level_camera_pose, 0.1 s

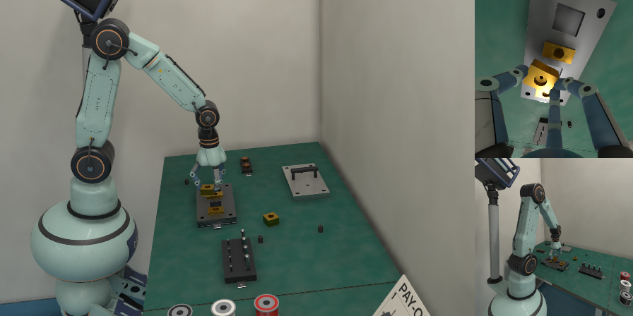R -131 731 1353, 0 100 -1, 99 0 -17, 27, tips 0 -50 146, 6 5 145, -6 5 146. Base. Camera 817, -3 42 91, 100 7 0
R467683588500600499599500483027t500500500i500500500m500500500 B500500500

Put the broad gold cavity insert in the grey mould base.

R469683602499600500600501493013t500517497i485490490m515488489
